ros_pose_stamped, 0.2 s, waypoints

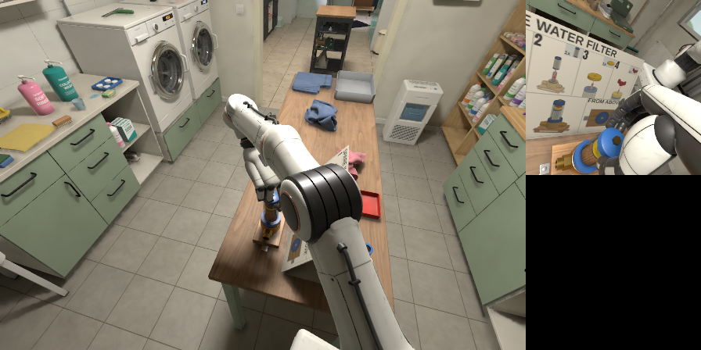R 479 412 199, 0 1 -100, -41 -91 -1, 51, tips 22 31 177, 34 102 178, 9 105 178, -14 57 94, -30 56 85. Camera 14 198 817, 62 33 -71, 47 -88 0
pose: {position: {x: 0.4789, y: 0.4122, z: 0.1993}, orientation: {x: -0.978, y: 0.208, z: 0.000, w: 0.003}}
gripper: {position: 0.0506}
thumb: {thumb_x: 0.0216, thumb_y: 0.0314, thumb_z: 0.1769}
index: {index_x: 0.0338, index_y: 0.1018, index_z: 0.1780}
middle: {middle_x: 0.0087, middle_y: 0.1049, middle_z: 0.1778}
ring: {ring_x: -0.0139, ring_y: 0.0567, ring_z: 0.0936}
little: {little_x: -0.0300, little_y: 0.0556, little_z: 0.0846}

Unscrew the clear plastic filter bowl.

pose: {position: {x: 0.4756, y: 0.4129, z: 0.2009}, orientation: {x: -0.984, y: -0.180, z: -0.001, w: 0.002}}
gripper: {position: 0.0315}
thumb: {thumb_x: 0.0243, thumb_y: 0.0648, thumb_z: 0.1669}
index: {index_x: 0.0321, index_y: 0.0860, index_z: 0.1740}
middle: {middle_x: 0.0087, middle_y: 0.0885, middle_z: 0.1727}
ring: {ring_x: -0.0139, ring_y: 0.0567, ring_z: 0.0896}
little: {little_x: -0.0290, little_y: 0.0556, little_z: 0.0803}
